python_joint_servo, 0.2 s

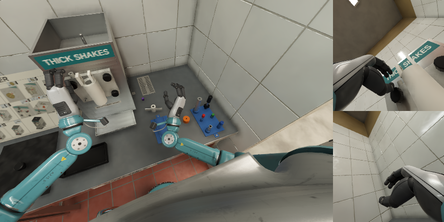R joints 13 15 -45 93 -101 -77 156, 509 -180 935, 100 0 0, 0 -77 64, 35, tips 15 22 125, 24 72 126, 7 72 125. L joints 32 37 -55 107 -91 -64 116, 564 182 1063, 100 0 1, 1 -8 -100, 24, tips 10 -33 122, 24 -71 125, 6 -72 125. Torso joints 300. Base. Camera 137 -25 1344, 53 -20 -82, -35 -94 0
right.servo_j([0.219, 0.256, -0.788, 1.615, -1.755, -1.349, 2.729])
right.gripper.move(0.035)
right.move_thumb(0.015, 0.022, 0.125)
right.move_index(0.024, 0.072, 0.126)
right.move_middle(0.007, 0.072, 0.125)
left.servo_j([0.567, 0.639, -0.964, 1.865, -1.585, -1.111, 2.033])
left.gripper.move(0.024)
left.move_thumb(0.010, -0.033, 0.122)
left.move_index(0.024, -0.071, 0.125)
left.move_middle(0.006, -0.072, 0.125)
torso.move(0.300)
base.move(0.000, 0.000, 0.000)

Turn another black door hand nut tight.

right.servo_j([0.221, 0.255, -0.788, 1.613, -1.754, -1.347, 2.728])
right.move_thumb(0.014, 0.022, 0.125)
left.servo_j([0.561, 0.611, -0.981, 1.819, -1.615, -1.124, 2.064])
left.gripper.move(0.031)
left.move_thumb(0.021, -0.024, 0.125)
left.move_middle(0.006, -0.073, 0.125)
base.move(0.000, 0.000, -0.001)
